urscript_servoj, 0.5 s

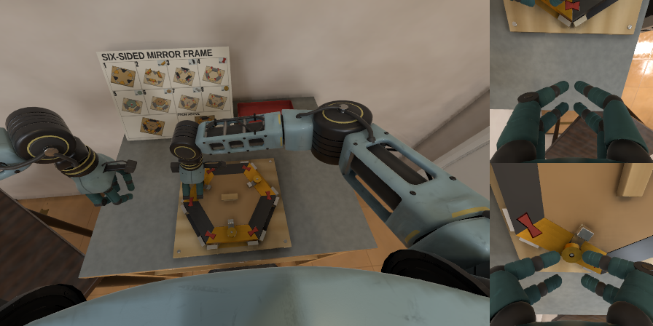R joints 77 -2 -99 79 79 -70 -98, 394 131 41, 0 15 -99, -100 -4 0, 25, tips 18 -21 109, 19 21 109, -19 21 109, -19 -21 109. L joints 117 84 -124 135 -93 83 -128, 340 290 140, 0 0 -100, -100 -1 0, 7, tips 19 12 131, 19 -11 131, -19 -12 131, -19 11 131. Torso joints 752. Base. Head -5 58. Camera 122 -4 588, 53 -5 -85, -9 -100 0
servoj([1.3373, -0.0418, -1.7345, 1.3859, 1.3836, -1.2279, -1.7166]) # right
rq_move(197) # right
set_thumb([0.018, -0.021, 0.109]) # right
set_index([0.019, 0.021, 0.109]) # right
set_middle([-0.019, 0.021, 0.109]) # right
set_ring([-0.019, -0.021, 0.109]) # right
servoj([2.0441, 1.4575, -2.1659, 2.3609, -1.6252, 1.4430, -2.2373]) # left
rq_move(239) # left
set_thumb([0.019, 0.012, 0.131]) # left
set_index([0.019, -0.011, 0.131]) # left
set_middle([-0.019, -0.012, 0.131]) # left
set_ring([-0.019, 0.011, 0.131]) # left
set_torso([0.752])
set_base([0.000, 0.000, 0.0000])
set_head([-0.0882, 1.0118])

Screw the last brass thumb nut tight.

servoj([1.3311, -0.0479, -1.7269, 1.3656, 1.4300, -1.2433, -2.0336]) # right
set_middle([-0.019, 0.020, 0.109]) # right
set_ring([-0.019, -0.020, 0.108]) # right
rq_move(238) # left
set_index([0.019, -0.012, 0.131]) # left
set_ring([-0.019, 0.012, 0.131]) # left
set_base([0.000, 0.000, -0.0002])
